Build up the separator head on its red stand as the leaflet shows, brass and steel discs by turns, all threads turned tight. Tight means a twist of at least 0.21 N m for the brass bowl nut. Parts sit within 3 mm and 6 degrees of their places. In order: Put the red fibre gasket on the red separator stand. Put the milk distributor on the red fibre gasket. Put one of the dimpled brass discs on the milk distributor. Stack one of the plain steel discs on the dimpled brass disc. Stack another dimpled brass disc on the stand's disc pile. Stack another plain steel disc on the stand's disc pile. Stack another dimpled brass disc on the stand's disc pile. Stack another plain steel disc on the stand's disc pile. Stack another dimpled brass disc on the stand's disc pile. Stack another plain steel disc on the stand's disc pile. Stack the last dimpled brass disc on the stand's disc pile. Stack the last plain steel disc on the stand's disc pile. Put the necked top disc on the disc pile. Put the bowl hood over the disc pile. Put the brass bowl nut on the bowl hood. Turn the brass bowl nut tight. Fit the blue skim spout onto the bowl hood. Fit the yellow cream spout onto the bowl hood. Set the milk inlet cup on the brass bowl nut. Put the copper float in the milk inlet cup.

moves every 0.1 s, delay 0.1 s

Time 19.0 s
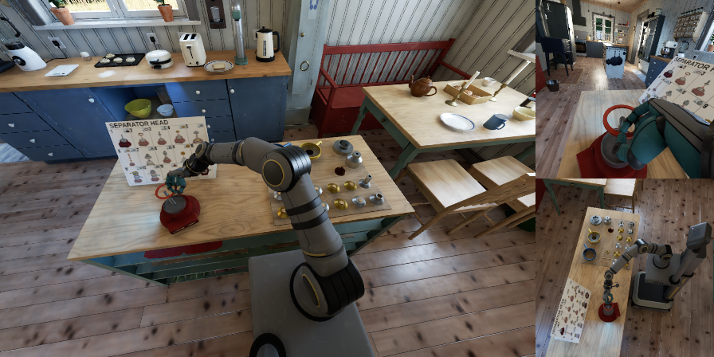C552 R414636340472580447411500546000t515530590i517544592m505537554e511570313 E492552

R501523503
R501534501
R501541501500501499500
R501541500
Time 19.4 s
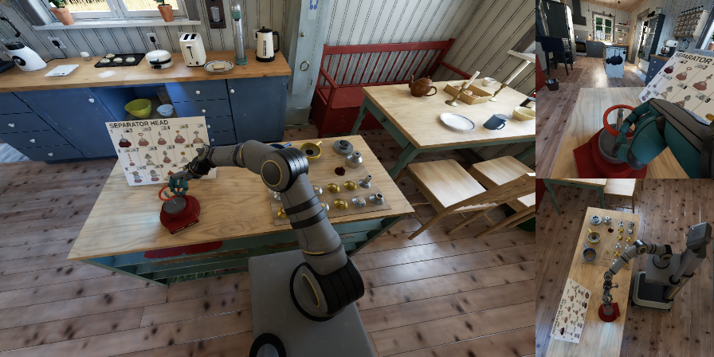C552 R414641341472580447411500546000t515530590i517544592m505537554e510574316 E492552

R501535500
R501522499500500500500
R501511500
R501503500
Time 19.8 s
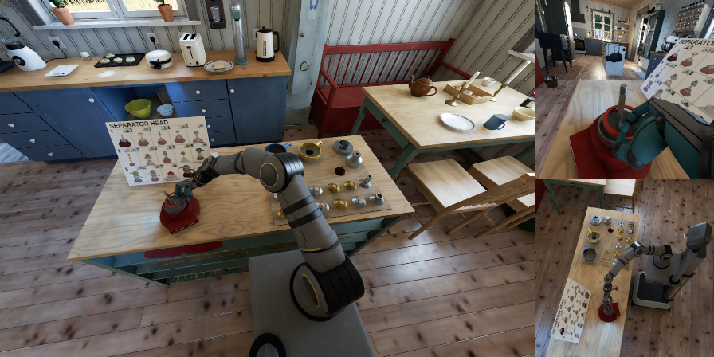C552 R413659343472580447412501547000t515530590i517544592m505537554e508585320 E492552

hold
hold
R499501499497500499500
R496502497495500498500
R494504495493500497500
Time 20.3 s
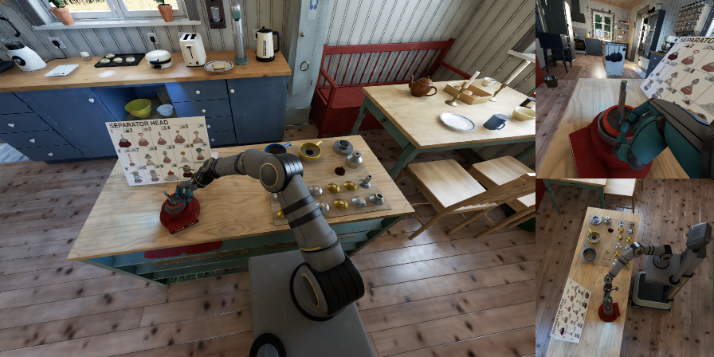C552 R414656341473580446411501546000t515530590i517544592m505537554e509581319 E492552

R493504495493500497500
R496505496
R497504498
R499504501
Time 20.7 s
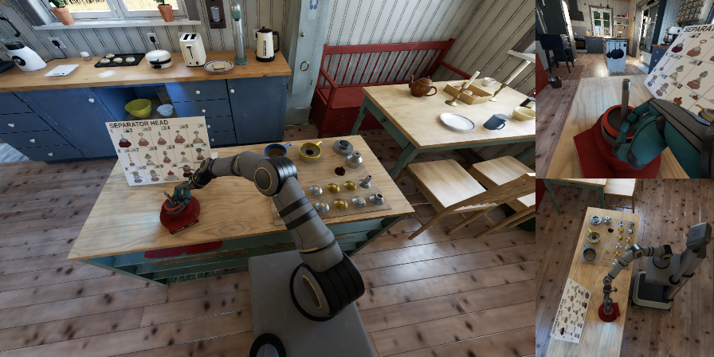C552 R412657339475576440411507546000t515530590i517544592m505537554e505584319 E492552

R499504502
R500503503
hold
R501500502
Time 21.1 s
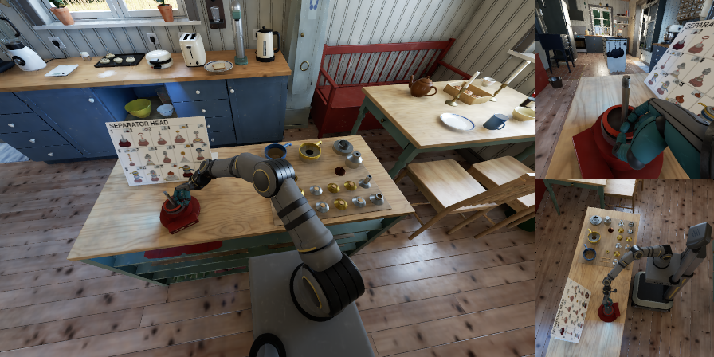C552 R410663341475576440412508547000t515530590i517544592m505537554e503590320 E492552

R501500501501500501500
R501501500
hold
R501501499
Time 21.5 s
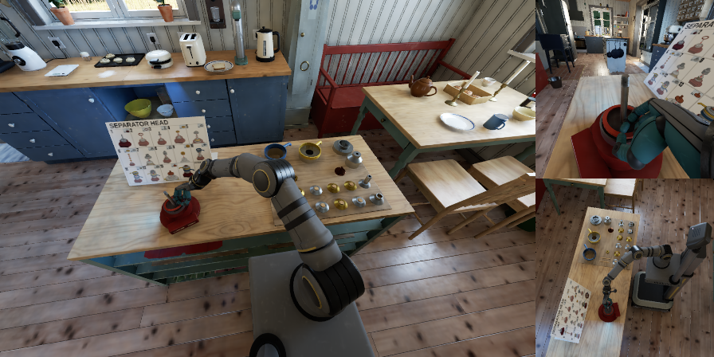C552 R411659340475576440411507546000t515530590i517544592m505537554e505586319 E492552

hold
R501500500
hold
hold
hold
